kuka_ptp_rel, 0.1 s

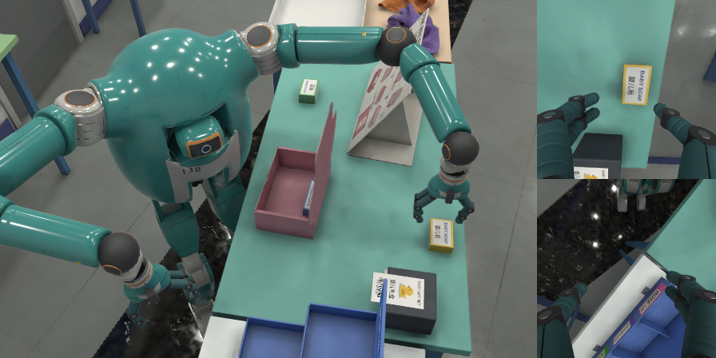R joints 102 79 -92 111 107 -68 -42, 443 -239 157, 0 17 -98, -1 98 17, 109, tips 0 -64 146, 12 62 147, -12 62 147. L joints 91 74 -91 72 104 -75 -115, 542 427 106, -1 0 -100, 65 76 0, 75, tips 0 47 145, 12 -45 147, -12 -45 147. Torso joints 468. Base. Camera 1038 -263 1139, -60 29 -75, 49 87 -6

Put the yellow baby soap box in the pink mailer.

R: PTP_REL {A1 0.15, A2 0.12, A3 0.07, A4 0.10, A5 0.01, A6 -0.08, A7 0.05}
R: GRIP(109.3)
L: PTP_REL {A1 1.07, A2 0.05, A3 -2.09, A4 -0.97, A5 1.29, A6 0.75, A7 -1.28}
L: GRIP(75.6)
